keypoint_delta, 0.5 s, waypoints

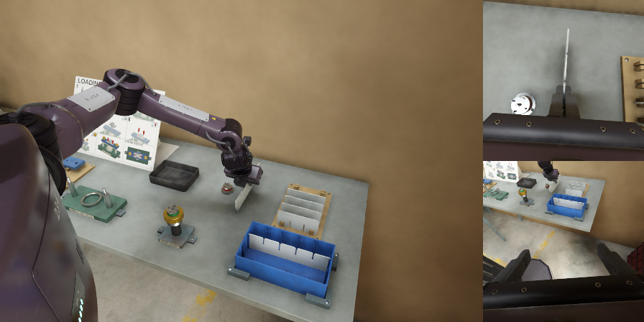R 111 418 48, -4 57 82, 100 0 5, 110. L 26 690 843, 20 84 50, 92 0 -38, 1. Base. Camera 735, 0 58 81, 100 0 0

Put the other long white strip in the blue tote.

R500500500500500500500500500 L500438498498500500506500497 B500500500
